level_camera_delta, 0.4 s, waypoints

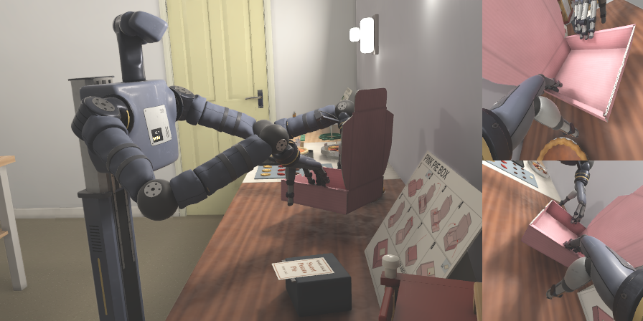R 148 357 1193, 10 98 15, 69 -17 70, 96, tips 15 -12 123, 22 105 124, 4 104 126, -13 106 122, -28 105 102. L 317 365 1419, -16 99 -6, -16 4 99, 96, tips 15 11 123, 21 -104 125, 3 -98 126, -8 -109 119, -28 -103 103. Base. Camera 1298, -1 21 98, 100 7 0

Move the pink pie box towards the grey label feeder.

R495502492500500500491t500501500i500477505m501493500r501492501l500500501 L510501510501491500500t500500501i500500500m499493498r488533505l500500500 B500500500
